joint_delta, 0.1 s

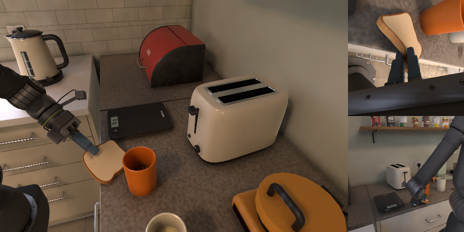R joints -58 4 139 -59 60 63, 267 87 53, 60 -43 -67, 35 -61 71, 8. Camera 368 -362 471, 23 77 -59, 96 -28 1

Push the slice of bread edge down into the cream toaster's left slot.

R575437451576486345501
